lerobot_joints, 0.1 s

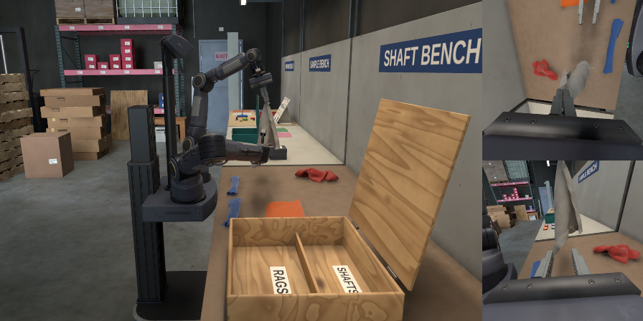R joints -122 -50 -104 120 24 31 -102, 400 -20 1010, 9 99 -14, 100 -9 0, 36. L joints -43 10 -14 64 -23 99 -76, 430 163 1231, 29 -1 -96, -95 13 -29, 2. Torso joints 436. Base. Camera 287 -1751 1374, 1 97 -23, 100 -1 -1
{"right_j1.pos": -121.7, "right_j2.pos": -50.2, "right_j3.pos": -104.1, "right_j4.pos": 120.1, "right_j5.pos": 24.1, "right_j6.pos": 31.3, "right_j7.pos": -102.2, "right_grip.pos": 33, "left_j1.pos": -42.9, "left_j2.pos": 10.3, "left_j3.pos": -13.7, "left_j4.pos": 64.1, "left_j5.pos": -23.0, "left_j6.pos": 99.1, "left_j7.pos": -75.9, "left_grip.pos": 1, "t1.pos": 435.9, "forward.pos": 0.0, "left.pos": 0.0, "turn_left.pos": 0.0}

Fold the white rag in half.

{"right_j1.pos": -121.7, "right_j2.pos": -50.2, "right_j3.pos": -104.1, "right_j4.pos": 120.2, "right_j5.pos": 24.1, "right_j6.pos": 31.3, "right_j7.pos": -102.2, "right_grip.pos": 33, "left_j1.pos": -43.4, "left_j2.pos": 10.1, "left_j3.pos": -14.0, "left_j4.pos": 64.5, "left_j5.pos": -23.2, "left_j6.pos": 98.8, "left_j7.pos": -70.0, "left_grip.pos": 1, "t1.pos": 435.9, "forward.pos": 0.1, "left.pos": 0.1, "turn_left.pos": 0.0}
